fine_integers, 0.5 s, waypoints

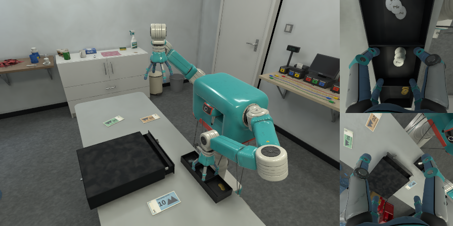R 406 -104 451, 0 0 -100, 0 100 0, 126, tips 0 -73 123, 72 0 123, 0 72 123, -72 0 123. L 304 242 43, 0 0 -100, -65 -76 0, 95, tips 0 55 125, 54 0 125, 0 -54 125, -54 0 125. Base. Camera 780 798 824, -37 -77 -52, -90 43 2
40568,-10372,45140,-27,31397,-13,12610,0,-7256,12322,7236,0,12328,0,7237,12328,-7237,0,12328,30400,24244,4287,-29441,10910,-34,9535,0,5521,12453,5361,0,12473,0,-5354,12470,-5445,0,12467,0,0,0

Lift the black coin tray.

41557,-10420,38512,2582,31279,1,10398,0,-5794,12307,5723,0,12322,0,5723,12322,-5723,0,12322,30409,24255,9026,-29460,10834,-8,12610,0,8408,11492,7357,0,11966,0,-7353,11965,-7406,0,11960,0,0,2
